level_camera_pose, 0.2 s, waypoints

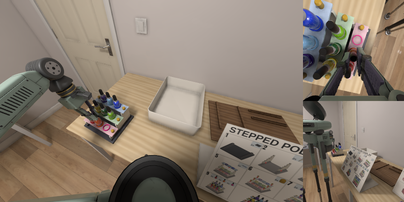R -285 409 289, 24 97 -5, -17 0 -98, 16. Base. Camera 1348, 0 73 69, 100 0 0
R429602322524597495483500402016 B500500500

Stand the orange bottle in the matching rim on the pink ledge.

R429604322524597496482500402000 B501500500
